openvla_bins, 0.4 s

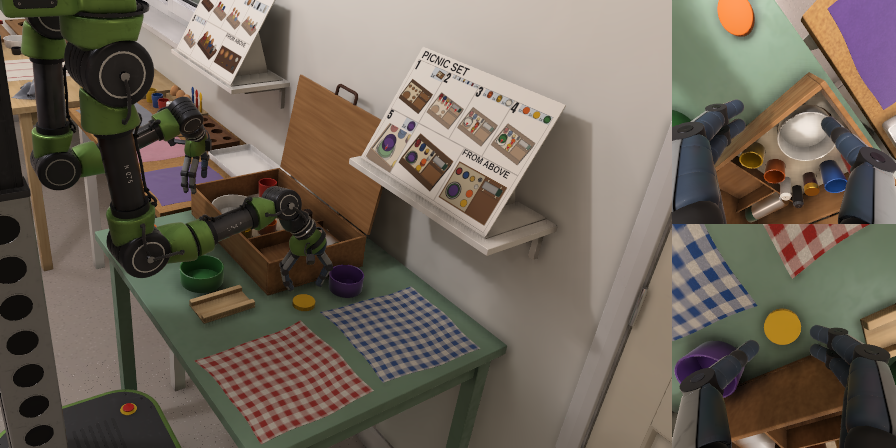R -78 144 1666, -9 87 49, -97 3 -23, 56, tips 0 -36 145, 12 36 147, -12 36 147. L -401 -126 1930, -9 86 50, 22 -47 86, 85, tips 0 51 146, 12 -52 147, -12 -51 146. Base. Camera 1027, 9 -86 -49

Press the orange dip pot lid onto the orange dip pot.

128 128 128 128 128 128 113 128 128 128 128 128 128 128 128 128 66 150 110 128 129 127 150 128 125 128 128 132 128 128 132 128 128 128 128
